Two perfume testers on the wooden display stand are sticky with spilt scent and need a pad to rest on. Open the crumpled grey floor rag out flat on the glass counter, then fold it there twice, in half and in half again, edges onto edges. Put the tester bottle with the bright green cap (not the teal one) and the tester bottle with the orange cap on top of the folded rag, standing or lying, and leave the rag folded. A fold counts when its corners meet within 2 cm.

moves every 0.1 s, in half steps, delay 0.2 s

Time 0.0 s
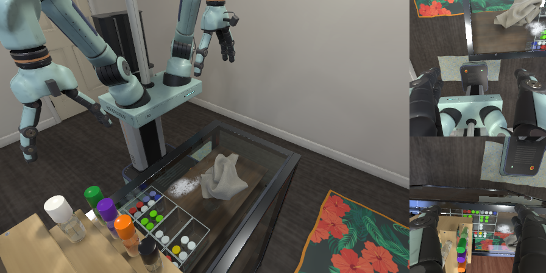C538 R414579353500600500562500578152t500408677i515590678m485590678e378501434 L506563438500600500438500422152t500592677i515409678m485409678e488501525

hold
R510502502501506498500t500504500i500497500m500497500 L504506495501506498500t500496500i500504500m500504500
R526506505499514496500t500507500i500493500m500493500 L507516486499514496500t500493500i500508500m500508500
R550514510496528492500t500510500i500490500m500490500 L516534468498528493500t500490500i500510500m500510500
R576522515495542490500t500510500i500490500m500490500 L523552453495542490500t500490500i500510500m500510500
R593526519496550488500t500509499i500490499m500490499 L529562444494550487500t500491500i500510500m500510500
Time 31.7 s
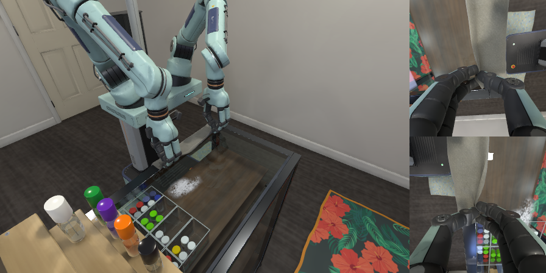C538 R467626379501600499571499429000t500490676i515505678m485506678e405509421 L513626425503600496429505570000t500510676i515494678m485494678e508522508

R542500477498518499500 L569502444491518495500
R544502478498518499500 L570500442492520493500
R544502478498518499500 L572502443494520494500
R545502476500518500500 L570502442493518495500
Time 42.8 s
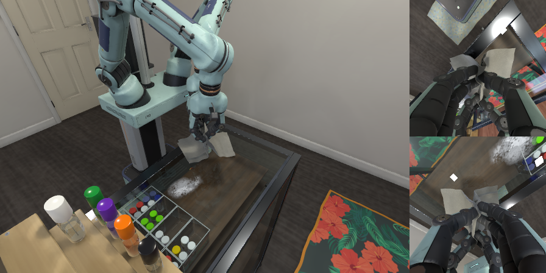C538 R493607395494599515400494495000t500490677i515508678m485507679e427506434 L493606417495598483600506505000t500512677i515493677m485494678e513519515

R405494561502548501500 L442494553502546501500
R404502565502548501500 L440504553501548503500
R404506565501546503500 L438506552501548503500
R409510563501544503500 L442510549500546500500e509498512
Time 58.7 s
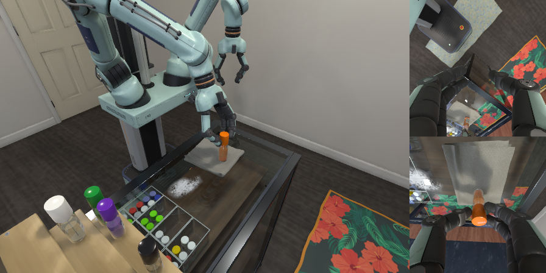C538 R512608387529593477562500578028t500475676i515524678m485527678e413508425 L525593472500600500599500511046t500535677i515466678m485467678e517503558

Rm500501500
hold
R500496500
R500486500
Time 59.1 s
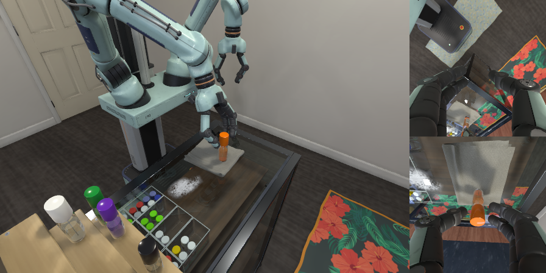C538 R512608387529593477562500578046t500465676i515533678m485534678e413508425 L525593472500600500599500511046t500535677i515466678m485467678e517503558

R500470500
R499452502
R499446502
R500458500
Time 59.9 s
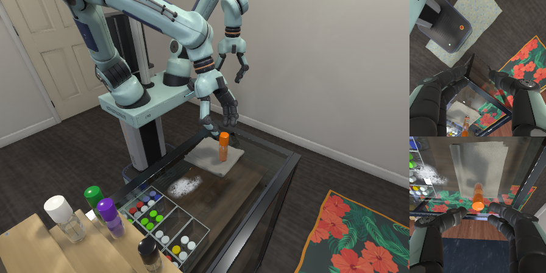C538 R511595386529593477562500578046t500465676i515533678m485533678e409505428 L525593472500600500599500511046t500535677i515466678m485467678e517503558

R426460428508514507500
R417456419509514510500
R414454415509514510500
R412454415509516510500
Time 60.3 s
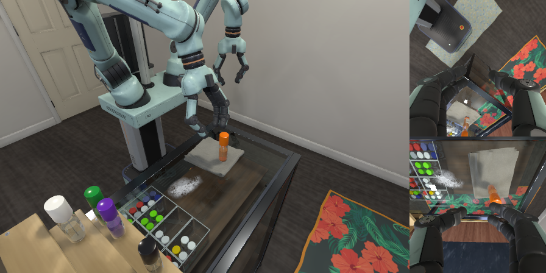C538 R496587372522595480569499572046t500465676i515533678m485533678e404504427 L525593472500600500599500511046t500535677i515466678m485467678e517503558

R412456415509516510500
R412462415509514510500
R411474412507512509500
R410490414504508506500
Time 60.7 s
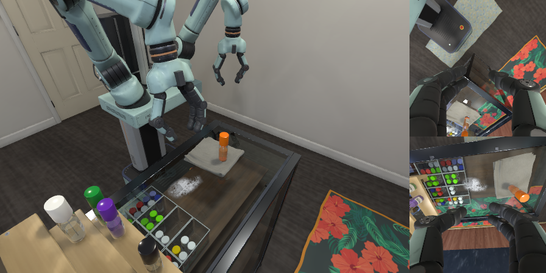C538 R479578356515598484576499565046t500465676i515533678m485533678e401506424 L525593472500600500599500511046t500535677i515466678m485467678e517503558

R407506415501504504500
R404516414
R405522416
R409522418
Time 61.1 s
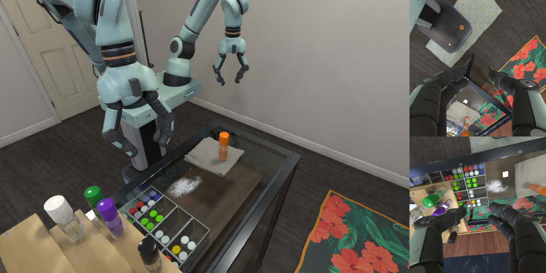C538 R457577335510599486579500561046t500465676i515533678m485533678e399511418 L525593472500600500599500511046t500535677i515466678m485467678e517503558

R422520429
R442514449
R466508471
R486502486
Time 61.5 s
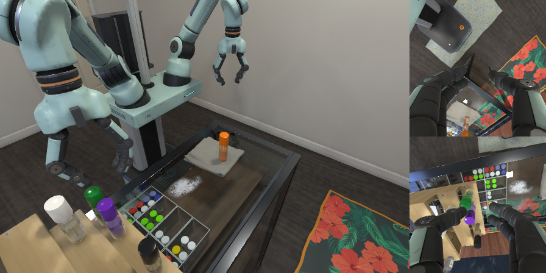C538 R441581321510599487579500561046t500465676i515533678m485533678e396517411 L525593472500600500599500511046t500535677i515466678m485467678e517503558

hold
hold
hold
R499508502
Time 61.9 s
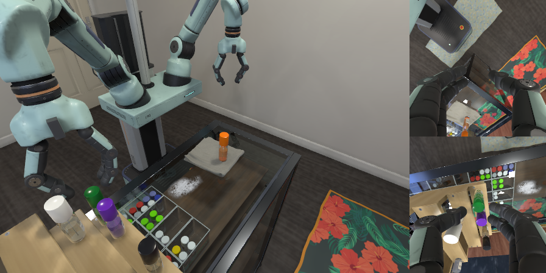C538 R438582319510598486579500561046t500465676i515533678m485533678e396518410 L525593472500600500599500511046t500535677i515466678m485467678e517503558

R499520502e488502498
R499536502
R499544502
R499538502
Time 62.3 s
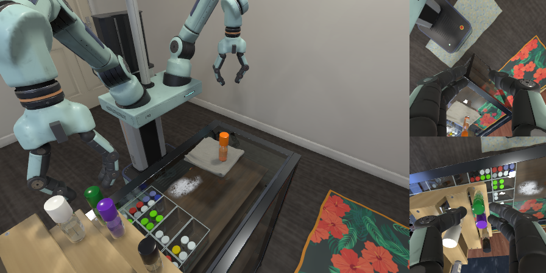C538 R438586319510599486579501561046t500465676i515533678m485533678e394519410 L525593472500600500599500511046t500535677i515466678m485467678e517503558

R501526503
R499514502
hold
R500500500
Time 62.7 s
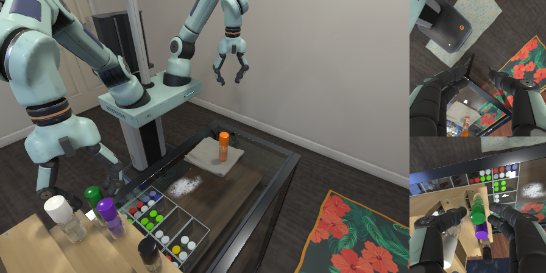C538 R438593319510598486579501561046t500465676i515533678m485533678e393519409 L525593472500600500599500511046t500535677i515466678m485467678e517503558

hold
Rt500501500i500499500m500498500
Rt500504500i500495500m500495500
Rm500495500
Rt500504500i500495500m500495500
Rt500504501i500495500m500495500
Rt500504501i500496500m500495500
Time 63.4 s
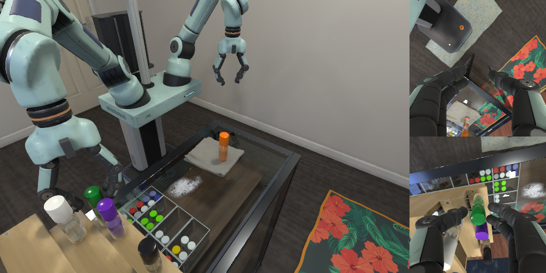C538 R438593319510598486579500561038t500468676i515529678m485529678e393519409 L525593472500600500599500511046t500535677i515466678m485467678e517503558

Rt500504500i500496500m500495500
Rt500505500i500496500m500495500
Rt500505500i500496500m500495500
Rt500505500i500496500m500495500
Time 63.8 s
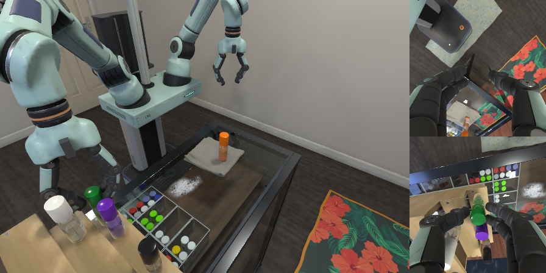C538 R438593319510598486579500561028t500473677i515524678m485523678e393519409 L525593472500600500599500511046t500535677i515466678m485467678e517503558

Rt500499500i500496500m500500499
Ri500496500m500500499
Rt500499499i500496500
Ri500495500
